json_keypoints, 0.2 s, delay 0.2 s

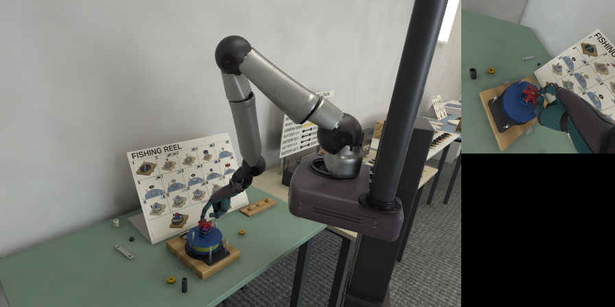R 389 15 137, -10 -1 -99, 99 14 -10, 0, tips 32 78 94, 32 113 120, 5 40 64, -10 38 58, -22 37 55. Base. Camera 17 856 732, 36 -86 -35, -91 -41 6
{"arm": {"points": [401.2, 16.3, 256.8, 379.2, 13.5, 138.5, 398.9, 16.2, 136.5], "thumb": [32.4, 77.8, 94.3], "index": [31.5, 112.9, 119.5], "middle": [5.1, 39.9, 64.1], "ring": [-9.6, 38.1, 58.5], "little": [-21.9, 37.1, 54.7]}, "base": [0.0, 0.0, 0.000]}

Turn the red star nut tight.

{"arm": {"points": [363.6, 26.0, 256.5, 341.5, 23.1, 138.2, 361.2, 25.7, 136.1], "thumb": [32.3, 77.7, 94.3], "index": [27.3, 111.5, 120.4], "middle": [5.1, 39.9, 64.0], "ring": [-9.7, 38.2, 58.4], "little": [-21.9, 37.4, 54.4]}, "base": [0.0, -0.1, 0.000]}
